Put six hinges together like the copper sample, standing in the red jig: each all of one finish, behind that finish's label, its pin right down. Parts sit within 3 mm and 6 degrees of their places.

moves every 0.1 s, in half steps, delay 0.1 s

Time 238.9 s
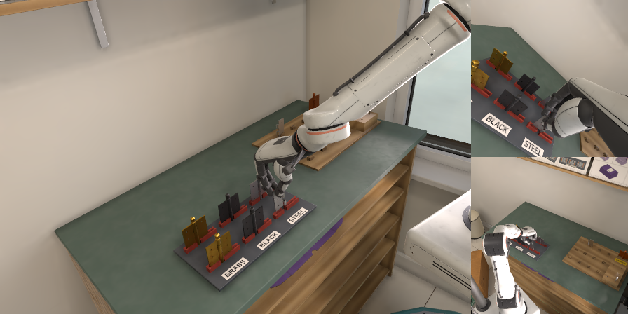C531 R509645436503599514430493571000t521558676i533577678m508576678r485561580l469559572e616521396

R502506500
R502506499
R500506498498500501500
R502504500497500503500
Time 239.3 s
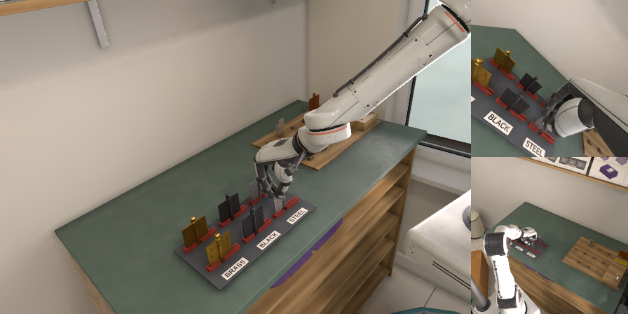C531 R509646436503599513428493569000t521558676i533577678m508576678r485561580l469559572e616521396

R507504506495500505500
R509504506494500509500
R509504506494500509500
R511506507492500508500
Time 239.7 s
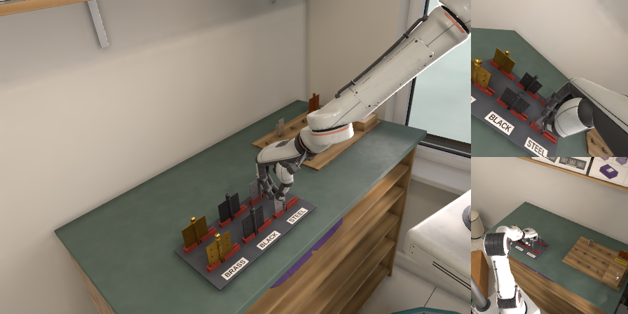C531 R509648436499600509428493569000t521558676i533577678m508576678r485561580l469559572e617520397

R507508504
R504508501
R502506500
R502498500
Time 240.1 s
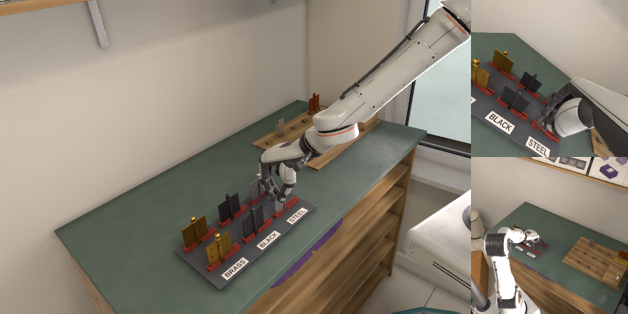C531 R510650437495600505428493569000t521558676i533577678m508576678r485561580l469559572e617520397

hold
hold
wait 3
Rt501515495i499492497m500492496
R502496500t500506498i500497499m500496498
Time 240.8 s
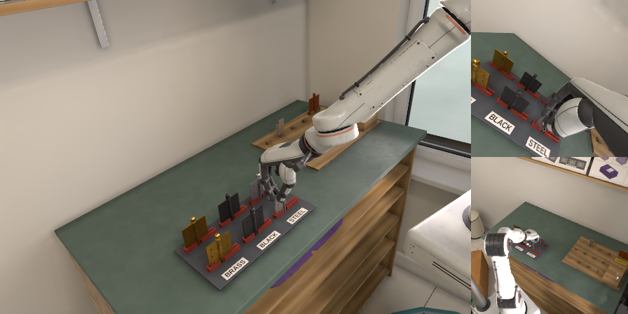C531 R510650437495600505428493570000t521558676i533577678m508576678r485561580l469559572e617520397

Rt500499500i500501500m500501500
Rt500499500
Rt500499500i499502500m500502500
R504496501t500498500i500502500m500502500
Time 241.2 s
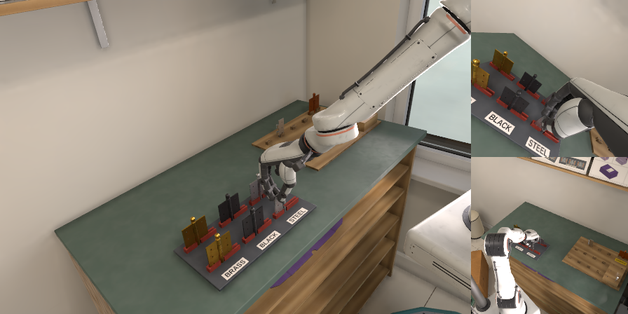C531 R510650437495600505428493570001t521555677i533578678m509578678r485561580l469559572e617520397

R504484501t500496500i500505500m500505500r500500501l500500501
R504468501t500490500i500510500m500510500r500499502l500499502
R504454509i500508500r500497509l501497508
R505452522r500498506l501498505
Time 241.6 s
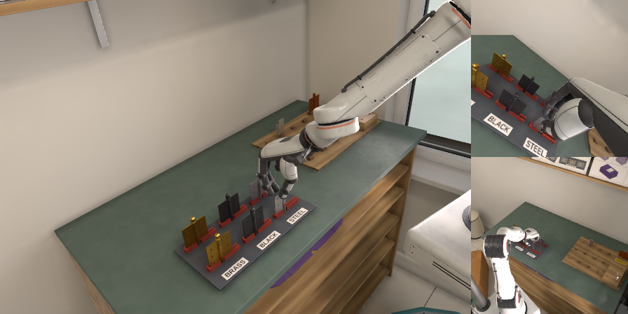C531 R511645437495600505429493570015t521549677i533586678m509585678r485560581l468559573e620520397

R507464545t500497500l501498507
R512482567500502500500r501498505l501499506
R515492588
R517496603r500498504
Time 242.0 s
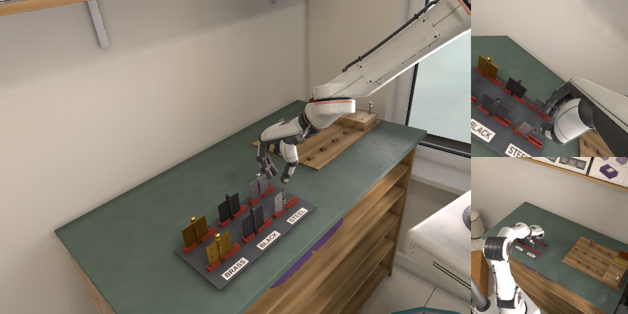C531 R512639449495600505429493570023t521544676i533588678m509589678r486557589l469556583e624519397

R520496608r500500503
R520496608502502500500
R520494608r500501502
R520494608
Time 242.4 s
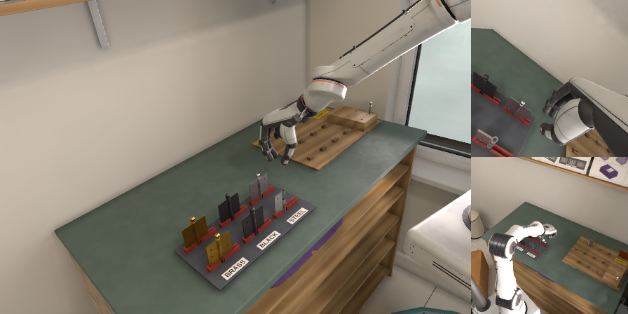C531 R515639472495600504429494570023t521544676i533588678m509589678r486556593l470556584e620520403

R521494611502502500500
R521496611
R521496611504502499500
R522496609
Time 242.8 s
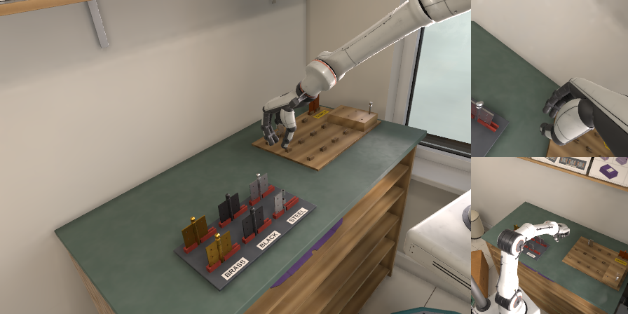C531 R518638496496600504430494571023t521544676i533588678m509589678r486557594l470556584e614523412

R522496609502502500500
R520498608
R521498606502502500500
R521496606
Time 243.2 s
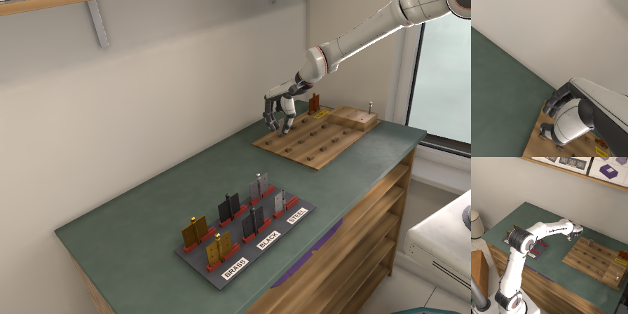C531 R522638520496600504430494571023t521544676i533588678m509589678r486557594l470556584e610528424

R519496606504502501500
R517496603
R517498597
R516498584
